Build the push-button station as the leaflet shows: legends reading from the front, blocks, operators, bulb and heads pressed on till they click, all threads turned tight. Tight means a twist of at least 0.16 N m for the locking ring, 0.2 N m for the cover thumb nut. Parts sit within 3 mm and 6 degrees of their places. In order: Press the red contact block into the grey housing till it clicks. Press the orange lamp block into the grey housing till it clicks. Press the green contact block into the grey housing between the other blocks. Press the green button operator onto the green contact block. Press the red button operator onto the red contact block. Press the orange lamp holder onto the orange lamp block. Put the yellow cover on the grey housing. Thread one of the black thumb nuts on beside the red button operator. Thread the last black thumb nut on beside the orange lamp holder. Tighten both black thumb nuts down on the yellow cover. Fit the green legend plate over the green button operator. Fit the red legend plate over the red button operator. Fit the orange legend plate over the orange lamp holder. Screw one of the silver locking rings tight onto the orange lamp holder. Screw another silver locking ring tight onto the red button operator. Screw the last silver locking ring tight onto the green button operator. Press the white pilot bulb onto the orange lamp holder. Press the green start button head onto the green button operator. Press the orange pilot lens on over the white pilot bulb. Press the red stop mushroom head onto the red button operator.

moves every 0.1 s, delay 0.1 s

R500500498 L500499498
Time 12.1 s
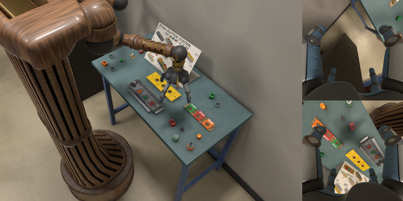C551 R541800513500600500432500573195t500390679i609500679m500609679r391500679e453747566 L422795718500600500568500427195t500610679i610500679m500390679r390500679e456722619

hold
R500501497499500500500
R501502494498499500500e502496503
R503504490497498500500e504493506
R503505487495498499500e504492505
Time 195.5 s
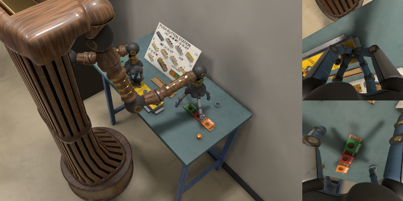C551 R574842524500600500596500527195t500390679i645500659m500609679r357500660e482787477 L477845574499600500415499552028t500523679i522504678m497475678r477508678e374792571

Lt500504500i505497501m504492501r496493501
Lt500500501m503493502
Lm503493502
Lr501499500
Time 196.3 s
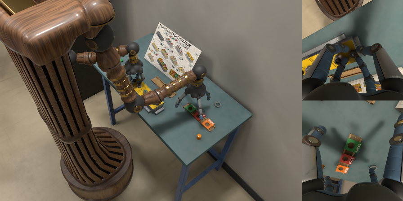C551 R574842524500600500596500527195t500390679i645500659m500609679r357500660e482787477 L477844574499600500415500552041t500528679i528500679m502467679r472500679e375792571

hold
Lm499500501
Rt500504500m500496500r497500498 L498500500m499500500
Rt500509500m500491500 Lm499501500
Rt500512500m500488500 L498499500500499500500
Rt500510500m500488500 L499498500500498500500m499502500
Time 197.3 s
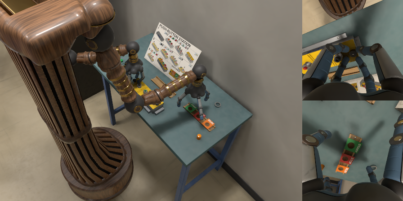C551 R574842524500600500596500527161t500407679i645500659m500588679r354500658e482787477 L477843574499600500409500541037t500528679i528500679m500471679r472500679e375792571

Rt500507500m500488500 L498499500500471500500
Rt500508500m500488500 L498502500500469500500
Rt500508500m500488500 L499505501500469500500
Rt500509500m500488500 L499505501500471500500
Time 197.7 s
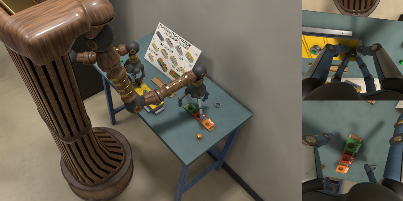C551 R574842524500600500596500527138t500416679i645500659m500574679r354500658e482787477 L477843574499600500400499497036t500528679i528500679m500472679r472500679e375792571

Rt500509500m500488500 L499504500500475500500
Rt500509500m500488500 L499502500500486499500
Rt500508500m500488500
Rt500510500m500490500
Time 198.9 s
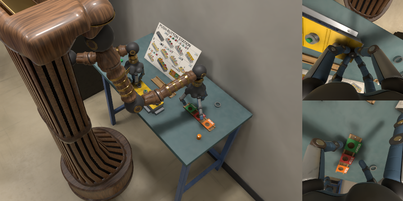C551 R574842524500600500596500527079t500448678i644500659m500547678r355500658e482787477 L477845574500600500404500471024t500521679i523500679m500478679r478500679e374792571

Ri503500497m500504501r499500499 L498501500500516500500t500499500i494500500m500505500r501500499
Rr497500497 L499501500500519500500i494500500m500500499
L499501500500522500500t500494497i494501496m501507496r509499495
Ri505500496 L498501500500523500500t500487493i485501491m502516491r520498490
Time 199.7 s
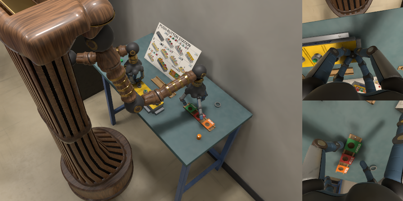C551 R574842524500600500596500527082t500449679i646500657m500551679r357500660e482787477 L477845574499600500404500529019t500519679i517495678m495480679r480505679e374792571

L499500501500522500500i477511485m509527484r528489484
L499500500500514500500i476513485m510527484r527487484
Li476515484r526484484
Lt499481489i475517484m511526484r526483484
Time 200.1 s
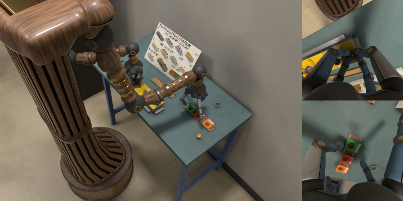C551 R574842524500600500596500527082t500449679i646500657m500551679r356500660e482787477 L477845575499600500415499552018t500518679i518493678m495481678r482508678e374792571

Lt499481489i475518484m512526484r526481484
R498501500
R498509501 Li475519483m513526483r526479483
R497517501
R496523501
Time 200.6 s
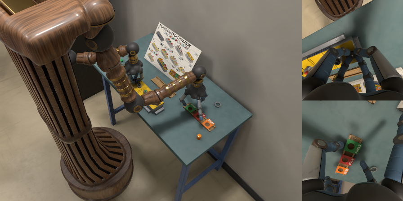C551 R574845525500600500596500527082t500449679i646500657m500551679r356500660e482787477 L477845575499600500414499552018t500518679i518494678m497481678r481507679e374792571

R496524501
R497521500
R498516500500501499500 Lt499483489i475508483m510527483
R499511500
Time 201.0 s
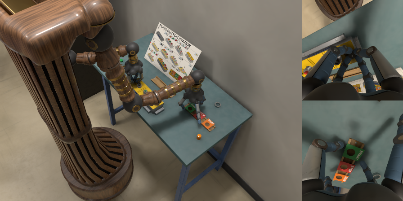C551 R573856525499600500596500527082t500449679i646500657m500551679r356500660e480788478 L477845575499600500414499551018t500517679i518504679m498480679r482505679e374792571

R499508500
R499504500
Lt499483489i475506483m511527483
Lt499483490
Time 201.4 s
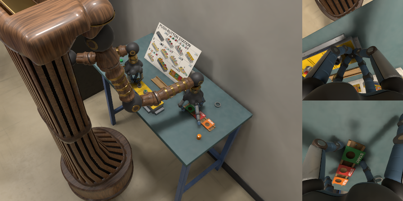C551 R573859525500600500597500526082t500449679i646500657m500551679r356500660e479788479 L477845575500600500414499551018t500517678i518503678m498480679r482505679e374792571

hold
L499499500500500500500
hold
Lt499483490i474505483r525482484
hold
L499499500500500500500t499483490
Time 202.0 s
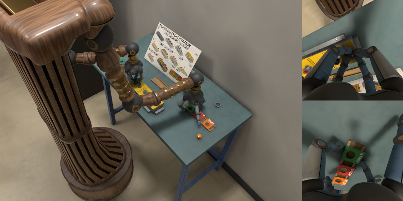C551 R573859525500600500597500526082t500449679i646500657m500551679r356500660e479788479 L477845575500600501413499550018t500517678i518503678m499480679r482505679e374792571

Lt499483490
Lt499483490i474504483m510528483
Lt499484490
Lt499484490
Lt499487493i479503488m511523487r520485488
Re505498495 Lt499490495i483503491m509519490r517487491
Lt499492496i486503493m508516492r514488493
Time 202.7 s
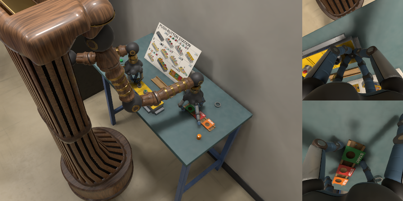C551 R573859525500600500597500526082t500449679i646500657m500551679r356500660e479788479 L477845575500600501413499549018t500517678i519503678m500480679r482504679e374792570

Re506498493 Lt499493496i488502493m506514493r512489494
Rt500504500m500496500r498500498 L499500500500502500500t499496498i492501496m504509496r507496497
Rt500505500m500495500 L499500499500504500500t500499499i498500499m501502499r502498499
R498499500500501500500t500505500m500495500 L499501499500504500500t500501500i500501500m500499500r499500500
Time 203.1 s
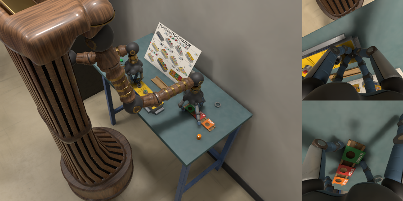C551 R573859525500600500597500526081t500450679i646500657m500551679r357500660e480788476 L477845575500600500413500550019t500518679i519503679m500479679r481505679e374792571

R498499500500500500500t500505500m500495500r497500497 L499501499i501500500r499498500
Rt500505500m500495500 L499499499t500501500i502500500m501498500r498498500
R499499500500500500500t500505500m500495500 L498495500t500502500i503500500m501497500r497497500
Rt500502499i499500501m500497499 L495490503t500507499i507500499m501493499r493496499
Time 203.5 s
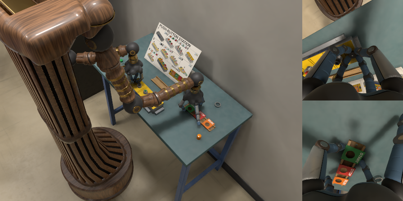C551 R573859525500600500597500526070t500456679i646500657m500545679r358500661e480788476 L477845574500600500415499552023t500520679i521503679m499478679r479507679e374792571

Rt500503498i493500506m500494497r499500499 L488490511t500512500i511499500m500489500r487495499
R498497500m500494498r502500502 L479493520t500516500i515498500m500485500r484496500
R498491500t500505498i492500506m500493498r504500503 L470496529t500511500m500490500r488498500
R498482500500499500500i492500506r504500503 L463498535500497500500m499499498r494499500
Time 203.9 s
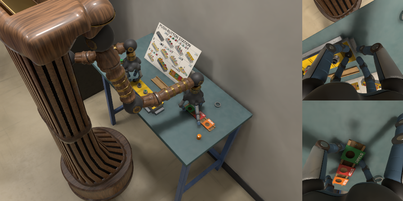C551 R573859525500600500597500526067t500457679i642500661m500544678r360500663e480788476 L472841579500600500415500553049t500532679i531502679m501463681r468501678e370792570

R497471501t500505499i492500506 L460501539500491501500i503499500m496515495
R490464504i492500505r505500503 L459502542501484502500m494535492
R473464511i492500505r505500503 L458503543502475502500m487554490
R457470517499499500500r505500503 L458504540501469502500m489552489
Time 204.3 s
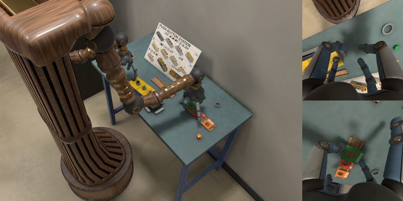C551 R572848525500600501596500527067t500457679i632500668m500544678r364500666e479788476 L459840593501600499410502543093t500537679i538500679m509424683r462500678e359792567

R447483519499498500500r506500504 L464502534501468501500m498509498
R444495519 L468501530501470501500m501494503
R444500518499499501500 L474500525501476501500
R444501518499498501500 L479500521501482501500m501494502
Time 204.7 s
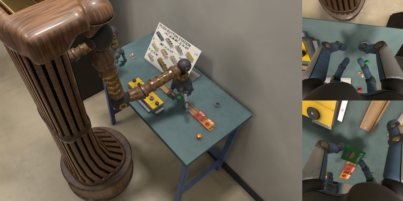C551 R550839533501600501596499529067t500457679i627500671m500544678r371500671e459792487 L441842609501600499400501497049t500537679i538500679m499468676r462500679e350791562

R443501520e440494533 L484501516501489501500
R442501521499499501500e440490529 L488501511501494501500
R441501521499499500500e443487521 L494500505500497500500m500499501
R443501520499498500500e445485517 L498499500500499500500
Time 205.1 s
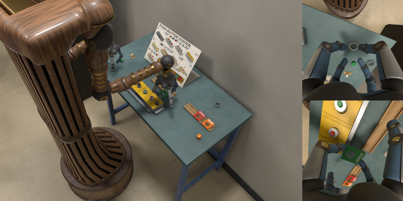C551 R526839541500600501595500530067t500457679i627500671m500544678r373500672e431789501 L434842617500600500403500478055t500537679i538500679m500463678r462500679e349790560

R449501517e451483515 L499499499
R458501514e461485509
R470500510e475489503
R481500506e485494501
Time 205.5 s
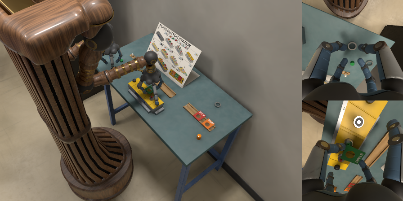C551 R503840549501600500595499532067t500457679i627500671m500544678r373500672e409782507 L433842617500600500403500477056t500537679i538500679m500462679r462500679e349791560

R491502502e494497501
R497504500500499501500
R500504499
R500504498
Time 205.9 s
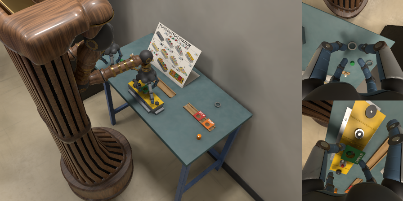C551 R498841551500600500595500532067t500457679i627500671m500544678r373500672e405780507 L434842617500600500403500477056t500537679i538500679m500462679r462500679e349790560

hold
hold
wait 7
L500499498
R501500498
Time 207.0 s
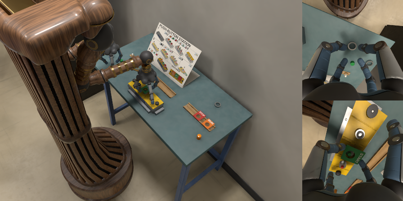C551 R498842551500600500594500533067t500457679i627500671m500544678r373500672e405780507 L434842617500600500403500477056t500537679i538500679m500462679r462500679e349790560

hold
hold
hold
R498501498
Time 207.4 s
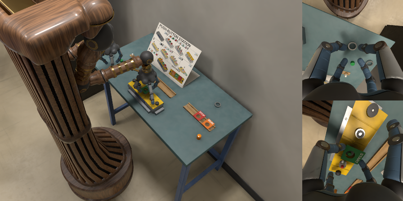C551 R499842551500600500594500533067t500457679i627500671m500544678r373500672e405781507 L434842617500600500403500477056t500537679i538500679m500462679r462500679e349790560

R498504498500500499500
R499506498e495497504
R499506498e495496508
Re497497505 L500500499
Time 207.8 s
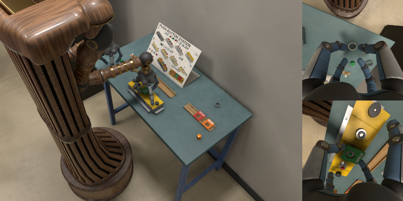C551 R498844550500600500594500533067t500457679i627500671m500544678r373500672e403780508 L434842617500600500403500477056t500537679i538500679m500462679r462500679e349790560

hold
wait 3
Rt500502499m500497499
Rt500501500m500499500
Rt500499500m500501500
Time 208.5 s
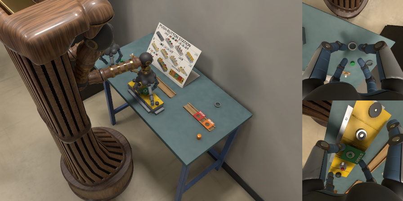C551 R498844551500600500594500533067t500457679i627500671m500544678r373500672e403779509 L434842617500600500403500477056t500537679i538500679m500462679r462500679e349790560

Rt500498500m500502500
Rt500498500m500502500
R500499499t500497500m500503500
R500493499t500494500i508500495m500505500r492500495
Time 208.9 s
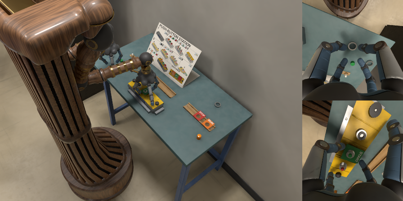C551 R498844551500600500594500533072t500455679i627500671m500546679r373500672e403779509 L434842617500600500403500477056t500537679i538500679m500462679r462500679e349790560

R502487498i513500491r487500491
R511484493500499500500i514500490r486500490
R523484488i511500492r489500491
R537489482i507500494m500501500r493500494e535514499
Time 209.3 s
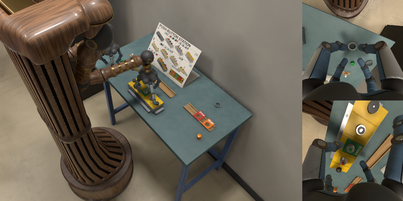C551 R501839549501600500594499534082t500449679i640500663m500550679r360500663e405780509 L434842617500600500403500477056t500537679i538500679m500462679r462500679e349790560

R548496476500499500500i504500497e546517496
R553501474r497500498e551518489
R553503473501499500500i504500496e553516484
R552503473501499500500i502500498e554513478
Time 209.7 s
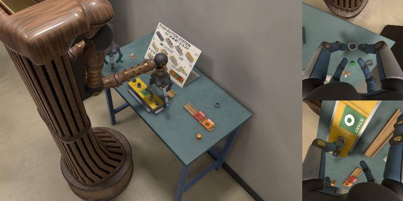C551 R523838539501600499594500535082t500449679i644500659m500551679r354500658e424787506 L434842617500600500403500477056t500537679i538500679m500462679r462500679e349791560

R551503474501499500500e555510472
R552503474501499500500i503500497r498500498
R552503474501498499500
R552503474
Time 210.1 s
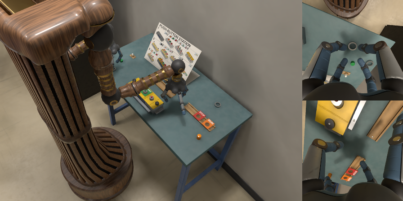C551 R547839528500600499593501537082t500449679i643500660m500551679r356500659e449792493 L434842617500600500403500477056t500537679i538500679m500462679r462500679e349790560

R552502474501499499500
R552502475
R550502476501499499500e551486467
R545502479
